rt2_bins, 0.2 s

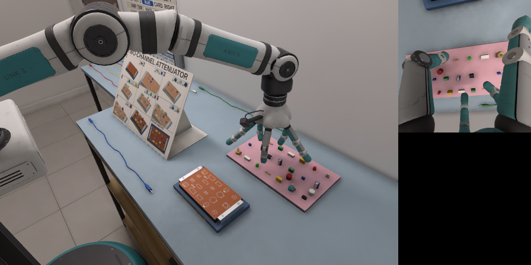R 699 -328 887, -7 -4 -100, 88 46 -8, 91, tips 0 -60 147, 111 -36 131, 30 41 147, -29 40 147, -111 -36 131. Base. Camera 202 -672 1403, 46 64 -61, 78 -63 -7

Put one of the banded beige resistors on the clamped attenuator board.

0 124 123 127 131 121 90 138 128 131 128 128 128 128 125 123 123 131 124 122 128 128 128 128 128 128
